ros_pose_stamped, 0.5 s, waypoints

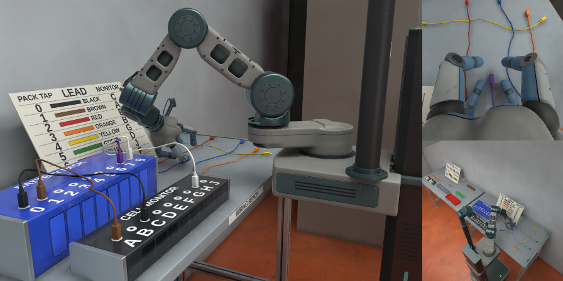R 518 11 50, -10 -76 -64, -66 53 -53, 58, tips 0 -39 157, 38 0 157, 0 39 158, -38 0 158. Base. Camera -119 1043 360, 45 -87 -23, -89 -46 -1
pose: {position: {x: 0.5178, y: 0.0112, z: 0.0500}, orientation: {x: 0.300, y: -0.855, z: 0.379, w: 0.190}}
gripper: {position: 0.0582}
thumb: {thumb_x: 0.0000, thumb_y: -0.0387, thumb_z: 0.1574}
index: {index_x: 0.0383, index_y: 0.0000, index_z: 0.1573}
middle: {middle_x: 0.0000, middle_y: 0.0385, middle_z: 0.1576}
ring: {ring_x: -0.0380, ring_y: 0.0000, ring_z: 0.1579}
base: {forward: 0.0000, left: 0.0000, turn_left: 0.000}

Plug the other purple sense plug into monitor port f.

pose: {position: {x: 0.5179, y: 0.0114, z: 0.0456}, orientation: {x: 0.300, y: -0.855, z: 0.378, w: 0.189}}
gripper: {position: 0.0340}
thumb: {thumb_x: 0.0000, thumb_y: -0.0252, thumb_z: 0.1575}
index: {index_x: 0.0263, index_y: 0.0000, index_z: 0.1573}
middle: {middle_x: 0.0000, middle_y: 0.0263, middle_z: 0.1576}
ring: {ring_x: -0.0265, ring_y: 0.0000, ring_z: 0.1575}
